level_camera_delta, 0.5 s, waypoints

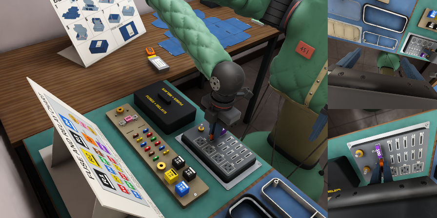R 176 624 574, 1 100 0, 60 0 -80, 7. L 356 407 329, 0 100 0, -62 0 79, 110. Camera 686, 2 68 74, 100 -3 0

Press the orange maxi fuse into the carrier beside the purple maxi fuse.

R500522501500500501493 L500499501500500500500
